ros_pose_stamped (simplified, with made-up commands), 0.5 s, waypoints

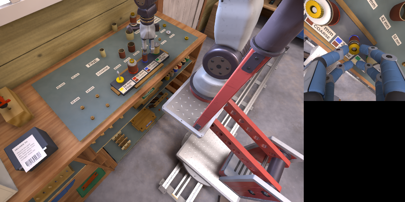R 632 28 936, 0 0 -100, 74 -67 0, 18, tips 18 -17 147, 18 17 147, -18 10 144, -18 -10 145. Base. Camera 228 465 1444, 32 -38 -87, -75 -66 1
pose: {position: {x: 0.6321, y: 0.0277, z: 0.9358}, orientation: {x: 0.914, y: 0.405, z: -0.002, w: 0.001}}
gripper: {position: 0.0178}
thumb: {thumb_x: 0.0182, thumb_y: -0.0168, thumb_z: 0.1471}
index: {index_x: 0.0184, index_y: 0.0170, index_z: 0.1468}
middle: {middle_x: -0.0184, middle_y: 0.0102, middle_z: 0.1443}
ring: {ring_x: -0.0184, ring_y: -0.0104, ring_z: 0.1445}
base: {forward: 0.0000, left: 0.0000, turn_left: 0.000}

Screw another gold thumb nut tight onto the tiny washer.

pose: {position: {x: 0.6265, y: 0.0468, z: 0.9355}, orientation: {x: 0.989, y: -0.145, z: -0.001, w: 0.000}}
gripper: {position: 0.0026}
thumb: {thumb_x: 0.0182, thumb_y: -0.0105, thumb_z: 0.1450}
index: {index_x: 0.0184, index_y: 0.0090, index_z: 0.1439}
middle: {middle_x: -0.0184, middle_y: 0.0113, middle_z: 0.1443}
ring: {ring_x: -0.0184, ring_y: -0.0114, ring_z: 0.1447}
